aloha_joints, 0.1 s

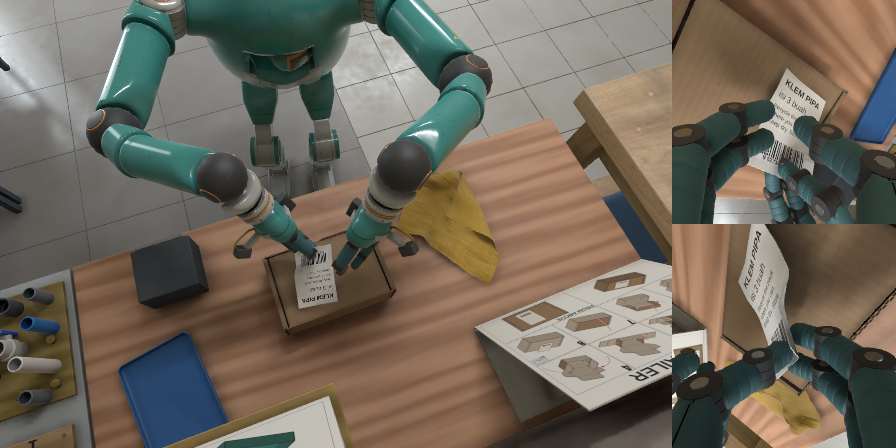R joints 117 42 -50 76 -95 80 17, 655 27 929, 27 47 -84, -68 -52 -51, 0, tips 0 -2 143, 12 12 149, -12 9 147. L joints 122 52 -56 67 -90 86 -2, 691 92 957, 29 -33 -90, 62 -65 44, 13, tips 0 16 146, 12 -15 147, -12 -14 147. Torso joints 304. Base. Camera 878 43 1646, -36 5 -93, 11 99 1
[2.133, 0.900, -0.971, 1.177, -1.565, 1.506, -0.037, 0.10, 0.000, 0.016, 0.146, 0.012, -0.015, 0.147, -0.012, -0.014, 0.147, 2.035, 0.738, -0.878, 1.322, -1.664, 1.399, 0.300, 0.00, 0.000, -0.002, 0.143, 0.012, 0.012, 0.149, -0.012, 0.009, 0.147, 0.304, 0.000, 0.000, 0.000]

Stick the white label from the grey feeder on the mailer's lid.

[2.134, 0.900, -0.971, 1.177, -1.565, 1.506, -0.037, 0.10, 0.000, 0.015, 0.146, 0.012, -0.014, 0.147, -0.012, -0.015, 0.147, 1.999, 0.739, -0.841, 1.290, -1.598, 1.382, 0.166, 0.00, 0.000, 0.001, 0.141, 0.012, 0.007, 0.147, -0.012, 0.001, 0.143, 0.304, 0.000, 0.000, 0.000]
